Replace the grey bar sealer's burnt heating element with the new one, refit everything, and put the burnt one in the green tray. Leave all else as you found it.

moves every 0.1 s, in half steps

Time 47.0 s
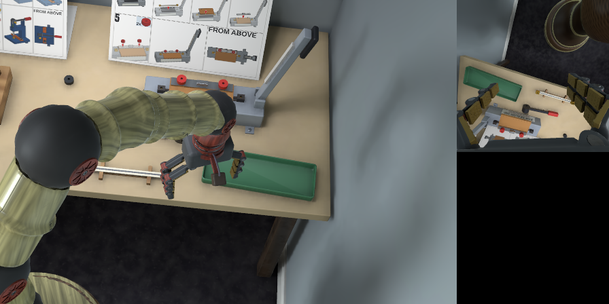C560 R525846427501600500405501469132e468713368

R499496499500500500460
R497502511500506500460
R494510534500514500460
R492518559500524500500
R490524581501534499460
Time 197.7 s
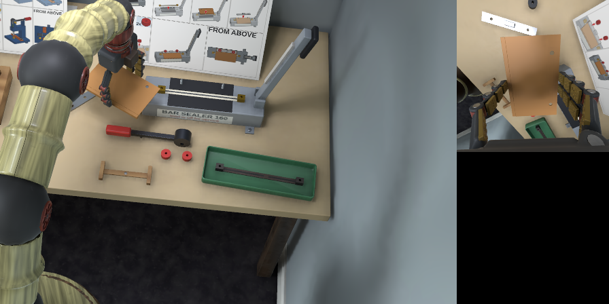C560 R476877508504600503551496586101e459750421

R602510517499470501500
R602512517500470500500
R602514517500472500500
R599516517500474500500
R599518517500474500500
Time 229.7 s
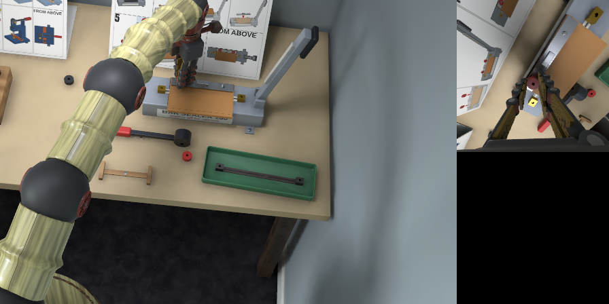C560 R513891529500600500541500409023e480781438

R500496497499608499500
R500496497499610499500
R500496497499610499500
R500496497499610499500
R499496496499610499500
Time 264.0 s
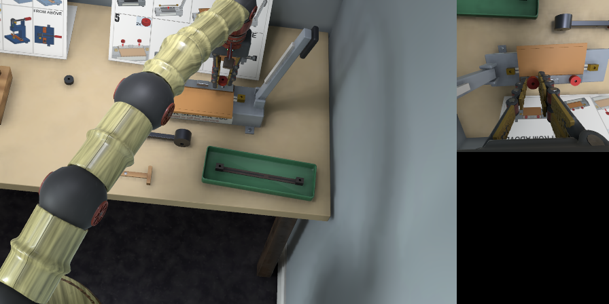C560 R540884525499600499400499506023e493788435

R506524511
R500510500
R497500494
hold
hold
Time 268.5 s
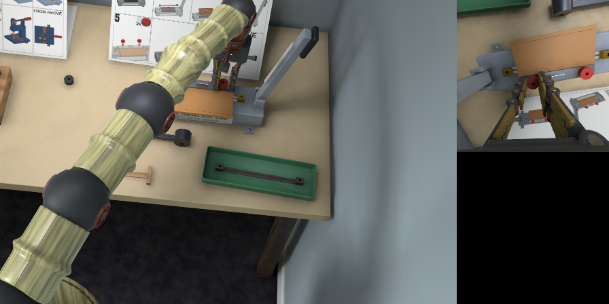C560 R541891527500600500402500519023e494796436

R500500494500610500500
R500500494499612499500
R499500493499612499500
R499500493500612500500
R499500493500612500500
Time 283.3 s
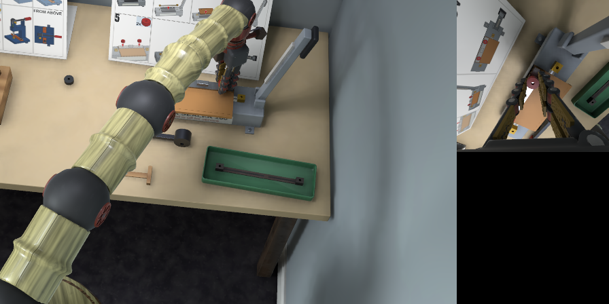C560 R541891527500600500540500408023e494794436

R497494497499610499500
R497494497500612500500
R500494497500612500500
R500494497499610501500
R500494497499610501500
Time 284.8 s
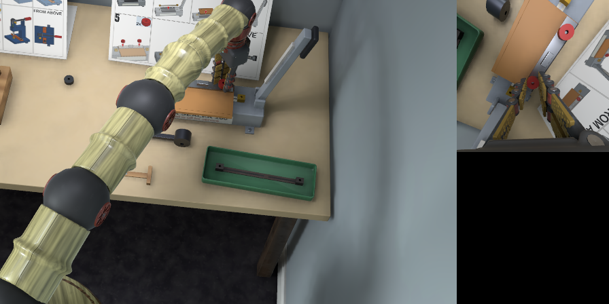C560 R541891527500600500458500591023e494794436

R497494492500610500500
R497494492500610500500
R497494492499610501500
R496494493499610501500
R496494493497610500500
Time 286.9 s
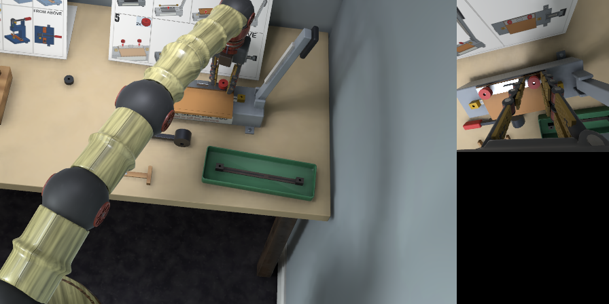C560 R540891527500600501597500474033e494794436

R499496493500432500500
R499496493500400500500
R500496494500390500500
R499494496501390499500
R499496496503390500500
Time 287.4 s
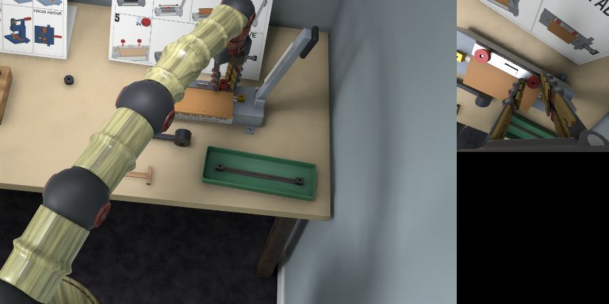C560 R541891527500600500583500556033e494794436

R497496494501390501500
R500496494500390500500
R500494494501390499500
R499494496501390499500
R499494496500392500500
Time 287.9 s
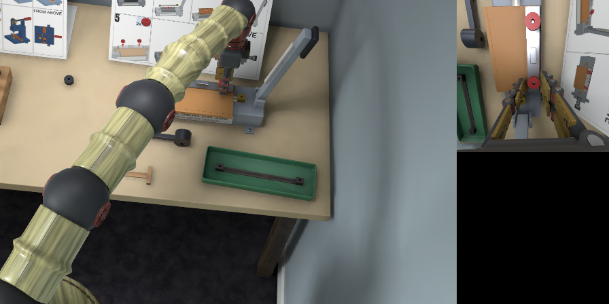C560 R541891527500600501493499600033e494794436

R499496496500392500500
R499496496500390500500
R497496497500390500500
R497496497503390500500
R497496497503390500500
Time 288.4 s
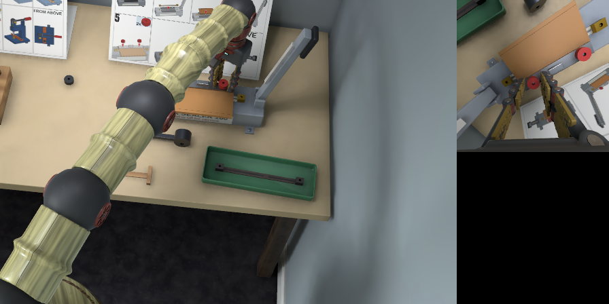C560 R541891527500600500416500554033e494795436

R499494496500390500500
R497494497500390500500
R497496497501390499500
R497496494501390499500
R496496496500390500500
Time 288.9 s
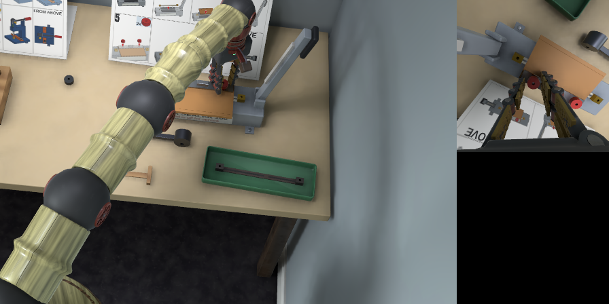C560 R541891527500600500417500445033e494795436

R496496496501390501500
R496496496503390500500
R497494494501392499500
R497494494501392499500
R497496494500390500500
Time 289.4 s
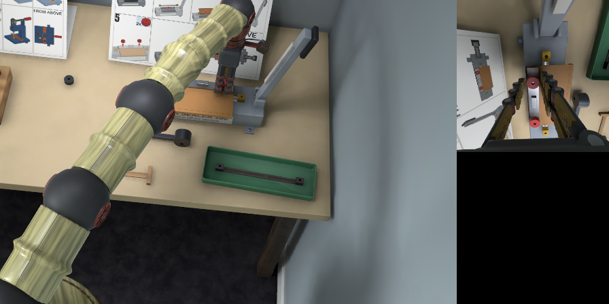C560 R541891527500600500505500400033e494794436

R497496494500390500500
R496496496501390501500
R496494496501416501500
R499494496501460499500
R499496496501490499500
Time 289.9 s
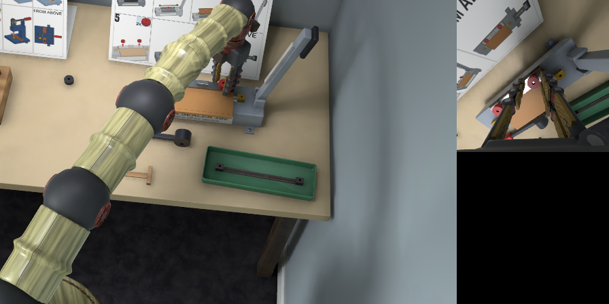C560 R540891527500600500575500433033e494794436

R497496494
R497496494500500500484
hold
hold
hold
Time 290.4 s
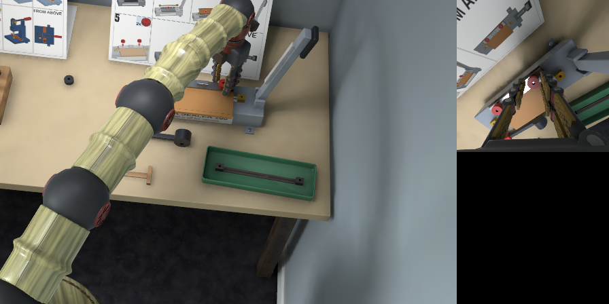C560 R540891527500600500576500435030e494794436

hold
hold
hold
hold
R499496496500500500491
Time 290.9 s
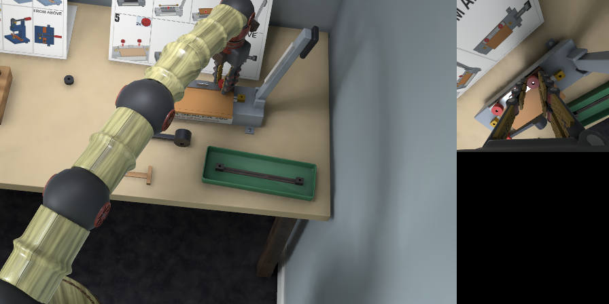C560 R540891527500600500576500435023e494794436

hold
R499496496500526500500
R499496496500570500500
R499496496500598500500
R499496496500608500500
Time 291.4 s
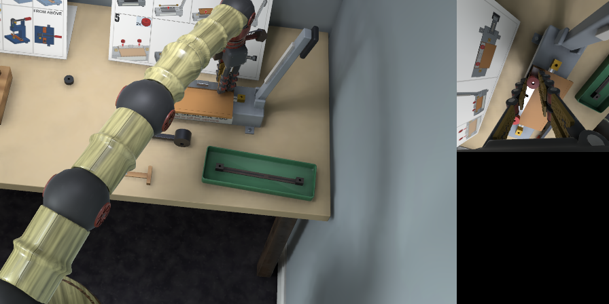C560 R540891527500600500540500409023e494794436

R499496496500610500500
R499496496500610500500
R499496496500610500500
R500496494499610501500
R500496494499610501500
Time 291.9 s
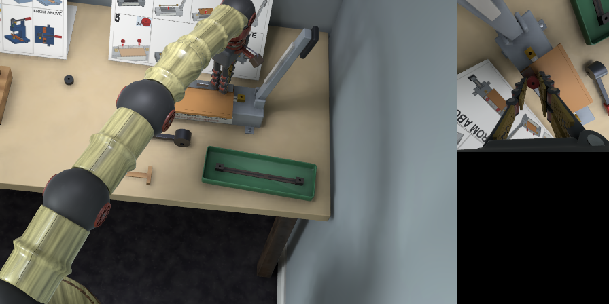C560 R541891527500600501433500426023e494794436

R500496494497610500500
R500496494497610500500
R499496493500610500500
R499496493500610500500
R499496493499610501500
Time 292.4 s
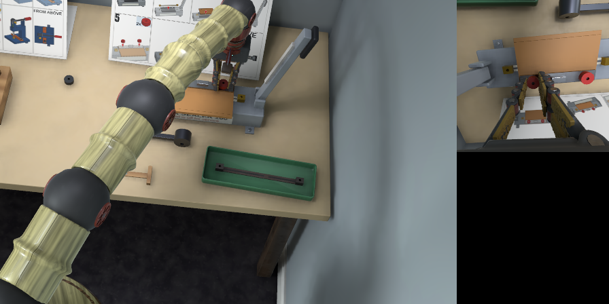C560 R541891527500600501402500520023e494794436

R499496493499610501500
R499496493499610501500
R499496493500610500500
R497496492500610500500
R497496492499610501500
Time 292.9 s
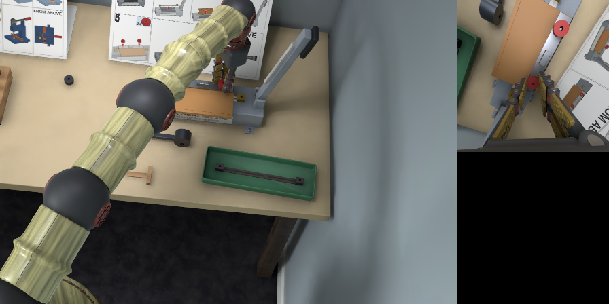C560 R541892527500600501468499595023e494793436

R496496493499610501500
R496496493499608501500
R496496493499608499500
R496496493497610500500
R497496494499610501500
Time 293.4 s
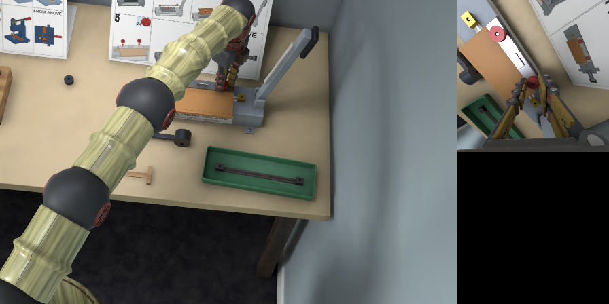C560 R541892527500600501565499576023e494793436

R497496494499610501500
R497496494497610500500
R496496496497610500500
R496496496499610501500
R496496496500586500500
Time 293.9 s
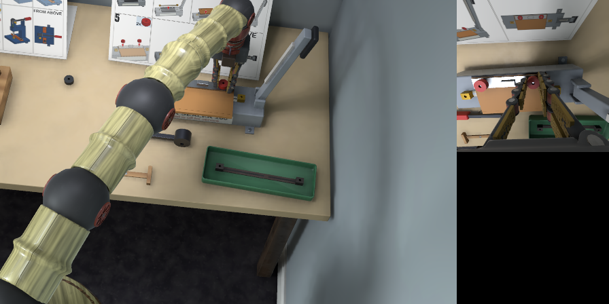C560 R540892527501600500599500484023e494793436

R497494494500540500500
R497494494500510500500
Re501544504
Re501546504
hold
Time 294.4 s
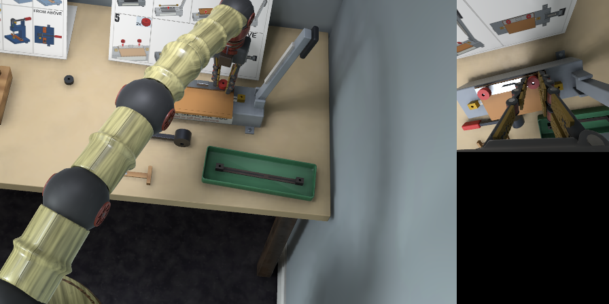C560 R540892527501600500597499474023e494794436

hold
R497494494501500501510
Re501540504
hold
hold
hold
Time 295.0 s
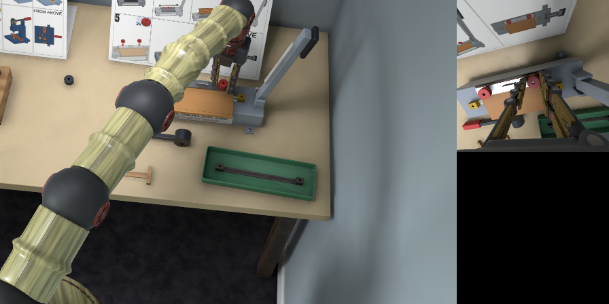C560 R540891527500600501597500474032e494794436

hold
R499498496500474500500
R499496496500432500500
R497494494500402500500
R499494496501392499500
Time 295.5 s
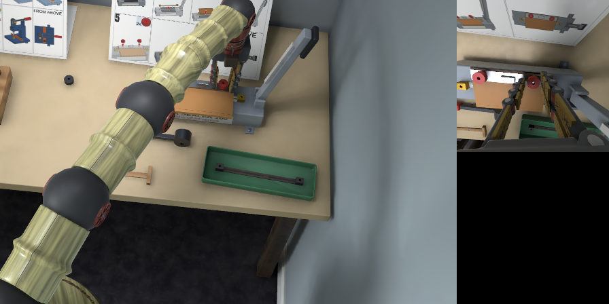C560 R540892527500600500598500518033e494795436

R499494496501390499500
R499494493501390501500
R499496493501392501500
R500496494500392500500
R499496496501392499500
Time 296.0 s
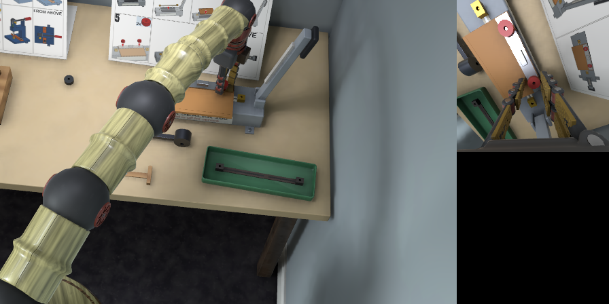C560 R541892527500600500535500594033e494795436

R497496497501392499500
R499496496500390500500
R499494496500390500500
R499496496501392501500
R499496496501392501500
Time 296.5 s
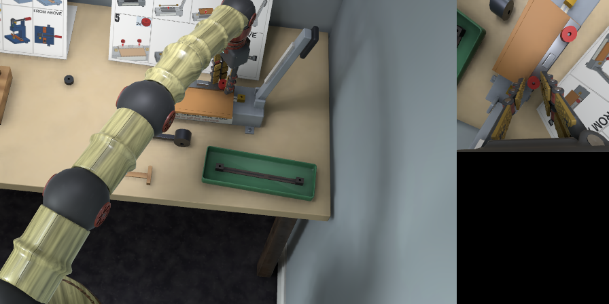C560 R541891527500600500437500578033e494795436

R499496496501392499500
R497496497501392499500
R497494497501390499500
R497496497500390500500
R497494497500392500500
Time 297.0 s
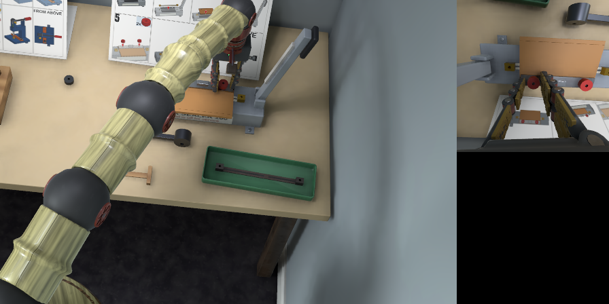C560 R541891527500600500401500486033e494796436

R496496496501392501500
R496494496503392500500
R497494494501392499500
R497494494501390499500
R496496496500390500500
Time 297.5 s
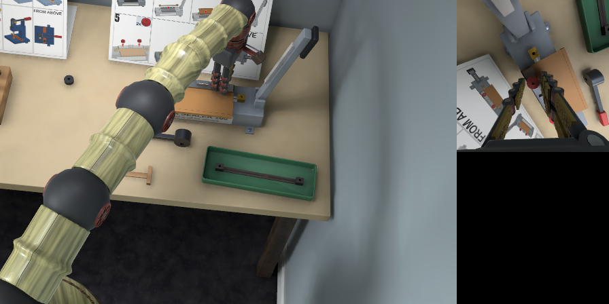C560 R541891527500600500461500408033e494795436

R496496496501392501500
R497496494503392500500
R499496493501392499500
R497494494501390499500
R496496496500416500500
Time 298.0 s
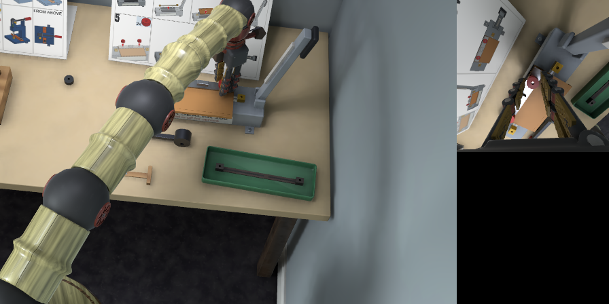C560 R540892527500600500559500419033e494794436

R499496496500460500500
R499496496
hold
R497494494501500501484
hold
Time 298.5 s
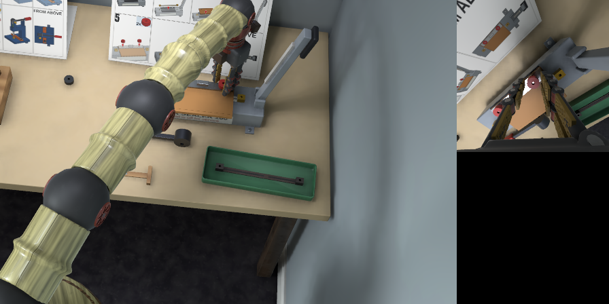C560 R540891527500600500573500431033e494794436

hold
hold
hold
hold
hold
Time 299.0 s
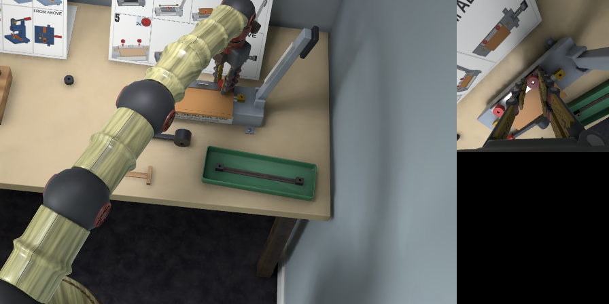C560 R540892527500600500573501431024e494794436

hold
R499496496500500500492
Re497534503
R499496496500524497500
R497496497499566499500
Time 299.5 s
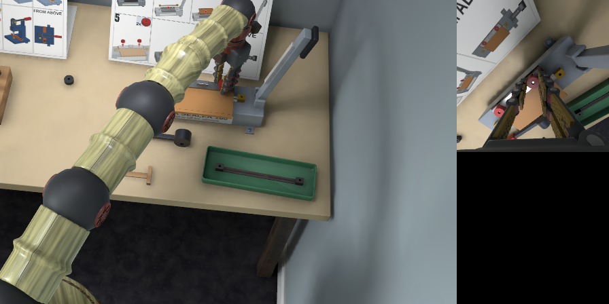C560 R540892527500600500568500426023e494795436

R497496497500594500500
R500496497500602500500
R500496497499602499500
R500496497499602499500
R499496496500602500500
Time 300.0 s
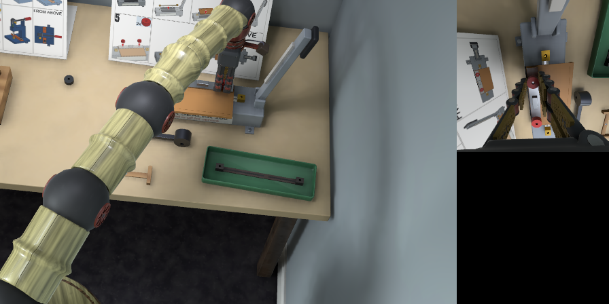C560 R540892527500600500481500402023e494795436

R500496494500604500500
R500496494499604501500
R500496494499604501500
R500496494499602501500
R500496494497602500500e501534504
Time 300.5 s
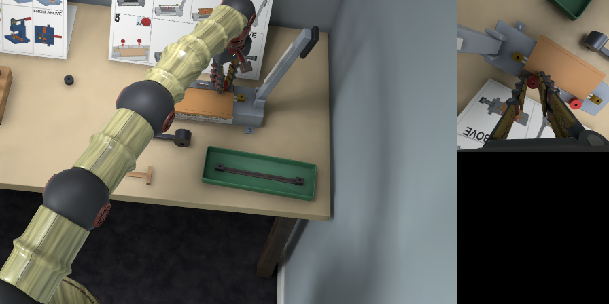C560 R541892527500600501408500461023e494795436

R499496493497604500500
R500496492500604500500
R500496492500602500500
R499496493500602500500
R497496492500604500500
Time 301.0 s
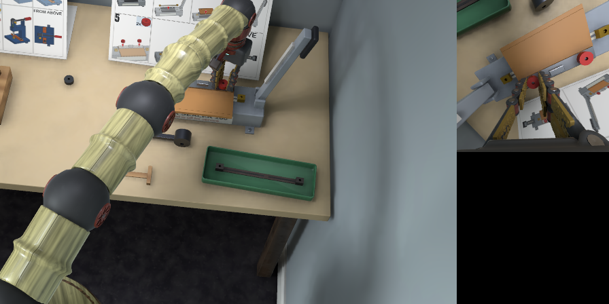C560 R541892527500600501416500554023e494795436

R497496492499604501500
R497496492499604501500
R497496492500602500500
R496496493500602500500
R496496493499604501500
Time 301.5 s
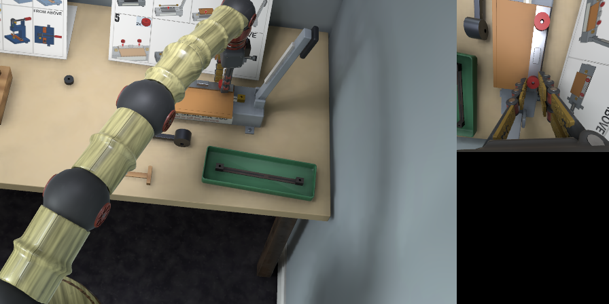C560 R541892527500600501488499599023e494794436

R496496493499604501500
R496496493499602501500
R494496494497602500500
R494496494497604500500
R496496496499582501500
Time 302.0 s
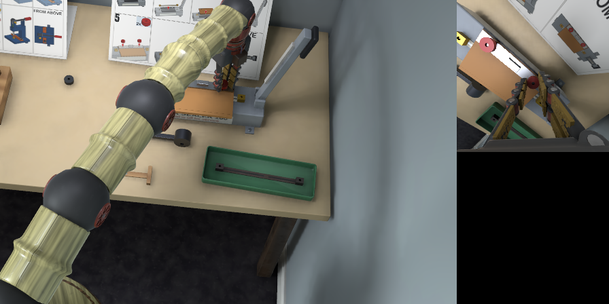C560 R541892527500600500581500558024e494794436

R497496494500540500500
R499496493501512499500
hold
hold
R499496493500502500515
hold
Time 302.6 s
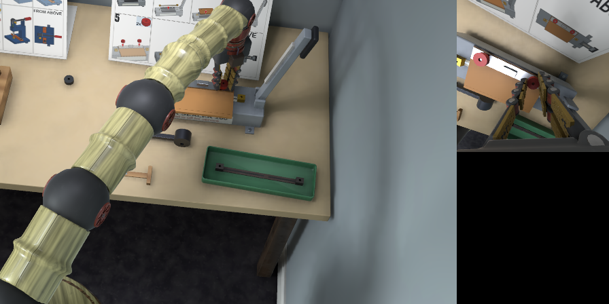C560 R540892527500600501590500543023e494794436

hold
hold
hold
hold
hold
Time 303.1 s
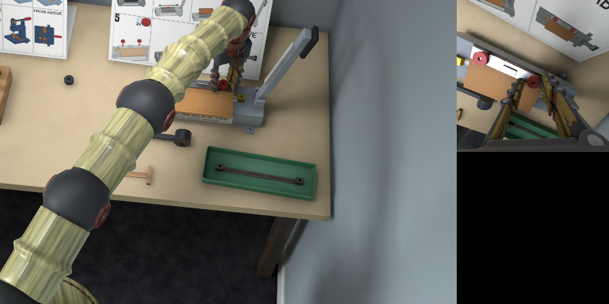C560 R541892527500600501591500542038e494794436

hold
hold
hold
R497478494
R497458494500500500540
R496436487500500500540
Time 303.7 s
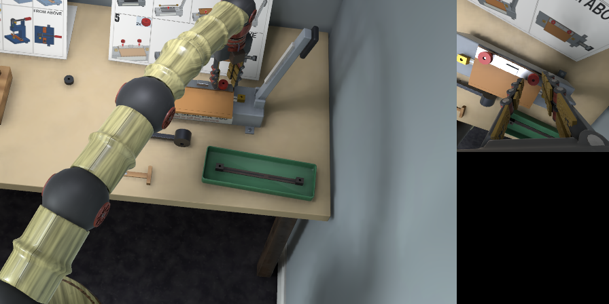C560 R541888527500600500591500542038e494791436

R493428476500498500540
R487422459500500500540
R481426442500500500540
R478438428500500500540
R478454422
